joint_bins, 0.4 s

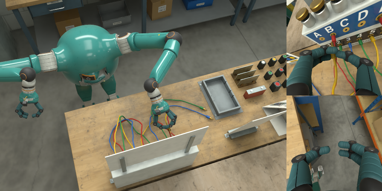R joints 163 111 -96 137 -87 105 -25, 396 -369 1099, 49 -30 -82, -27 -95 19, 18, tips 0 -18 129, 12 17 131, -12 17 130. L joints 149 79 -109 103 -110 62 -50, 670 276 1093, 76 14 -64, -18 -90 -41, 1, tips 0 11 130, 12 0 127, -12 -14 132. Torso joints 385. Base. Camera 1156 -19 2390, -47 16 -87, 31 95 0

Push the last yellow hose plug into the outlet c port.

128 128 128 128 128 128 128 38 128 128 128 128 128 128 128 128 128 119 100 124 114 120 121 147 0 128 128 128 128 128 128 128 128 128 128 128 128 128
